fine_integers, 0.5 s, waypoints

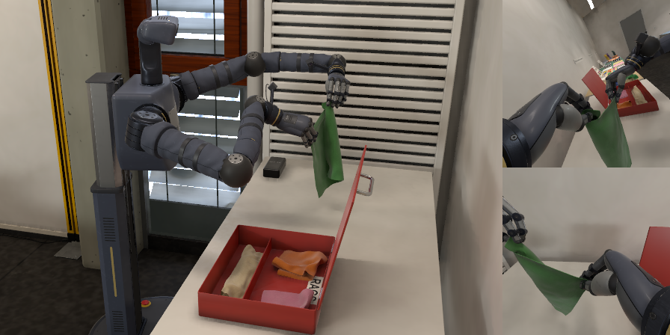R 577 -32 1108, 45 46 -77, 86 -45 23, 0, tips 13 41 125, 20 52 126, 4 51 126, -13 47 122, -28 49 110. L 645 110 1184, -17 -56 -81, -13 83 -55, 0, tips 15 -43 123, 21 -54 126, 4 -53 125, -12 -47 122, -27 -50 109. Base. Camera 482 -1881 1747, -5 92 -38, 100 6 0
57667,-3169,110781,-23511,-15558,-10012,0,1329,4054,12541,2031,5173,12603,396,5113,12597,-1300,4702,12206,-2756,4854,10961,64491,10958,118351,1123,-28115,8630,0,1473,-4261,12294,2052,-5390,12588,390,-5268,12482,-1235,-4702,12179,-2736,-4964,10923,0,0,0

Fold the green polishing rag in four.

59513,-4942,114608,-24848,-17993,-7520,0,1713,6498,11587,1965,3824,12104,464,4499,12260,-1299,4696,12206,-2748,4850,10961,65241,12412,114683,3195,-27599,8723,0,1681,-5689,11722,1973,-4126,12085,433,-4859,12291,-1235,-4696,12180,-2728,-4915,10920,0,4,2
